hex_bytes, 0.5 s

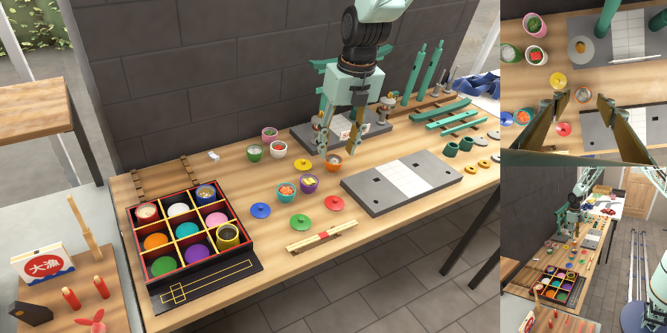R 255 586 757, 0 100 0, 98 0 19, 72. Base. Camera 1468, 1 66 75, 100 -1 0

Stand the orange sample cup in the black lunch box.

7ED7F993D800800800978800800800
